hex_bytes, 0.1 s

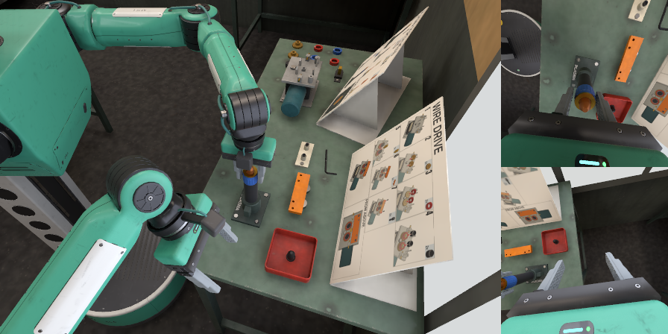R -61 528 213, 45 88 -14, -29 0 -96, 81. L -13 615 460, 1 100 0, 96 -1 -27, 43. Camera 762, -2 78 62, 100 2 0

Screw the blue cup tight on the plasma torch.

800800800800800800434800800800800800800F2A
